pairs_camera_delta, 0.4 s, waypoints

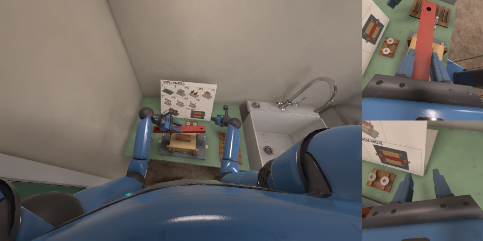R 259 -23 913, -21 -20 96, 95 -26 16, 44. L -9 48 738, 74 36 57, 0 84 -54, 36. Base. Camera 870, 0 -53 -85

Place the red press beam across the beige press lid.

R: position x=-1 y=+0 z=-1 rotation rx=+0.1 ry=-0.4 rz=-0.1 | L: position x=+27 y=+22 z=-1 rotation rx=+0.0 ry=+3.8 rz=+5.5 grip=-35 | base forward=+0 left=+0 turn_left=+0.0
